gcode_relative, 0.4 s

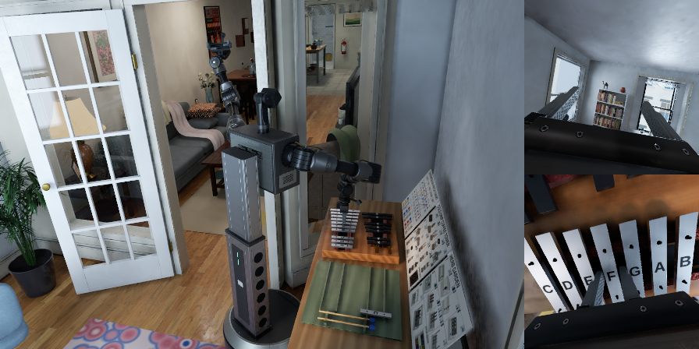R 469 -215 71, 0 0 -100, -81 -58 0, 28. L 175 492 1081, -63 -71 33, -75 66 -3, 110. Base. Camera -1086 -1409 1241, 57 71 -40, 76 -64 -6

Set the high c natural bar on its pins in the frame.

T1 G91 G1 X-29.0 Y-33.3 Z42.0
